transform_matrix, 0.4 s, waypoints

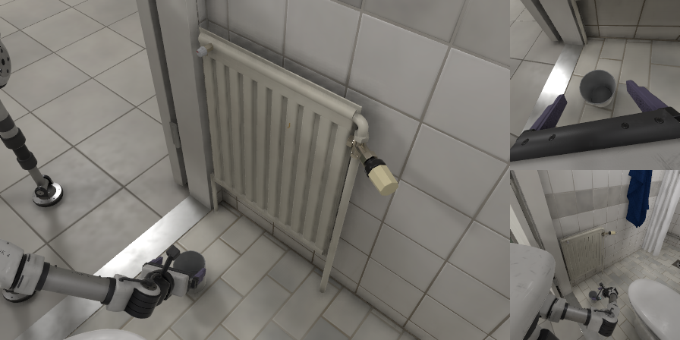R 603 -223 154, 25 69 -68, 94 -35 0, 110. Camera 751 -803 1179, 5 66 -75, 100 -8 0
matrix: 0.240 0.937 0.254 0.603 0.637 -0.349 0.687 -0.223 0.733 -0.003 -0.681 0.154; gripper: 0.110

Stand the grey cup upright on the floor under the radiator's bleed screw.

matrix: 0.240 0.937 0.254 0.621 0.638 -0.349 0.686 -0.183 0.732 -0.003 -0.681 0.064
